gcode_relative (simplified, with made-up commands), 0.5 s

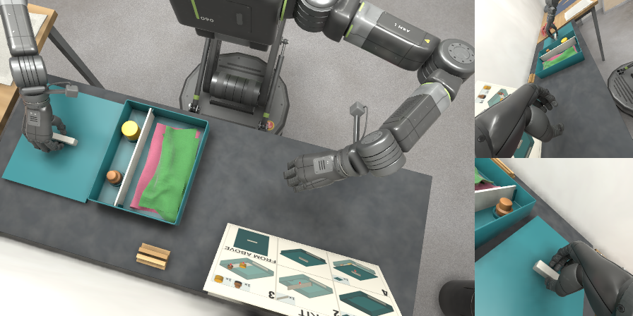R 487 -374 37, 0 0 -100, 100 6 0, 21, tips 15 28 125, 21 66 125, 4 63 126, -13 66 122, -27 70 109. L 428 300 153, 0 0 -100, -34 94 0, 35, tips 15 -22 124, 21 -72 125, 4 -72 125, -13 -72 122, -28 -74 110. Base. Camera 649 187 982, -25 -6 -97, -26 96 0

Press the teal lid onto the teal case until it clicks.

T1 G91 G1 X0.4 Y-0.1 Z-4.3 A0.0 B0.0 C0.0 S14.1
T1 M100 (thumb) 0.1 -2.3 0.2
T1 M100 (index) 0.0 -7.7 0.1
T1 M100 (middle) 0.0 -3.8 -0.6
T1 M100 (ring) 0.0 -7.8 0.1
T1 M100 (little) 0.0 -7.9 0.0
T2 G91 G1 X0.0 Y0.0 Z0.0 A0.0 B0.0 C0.0 S35.5
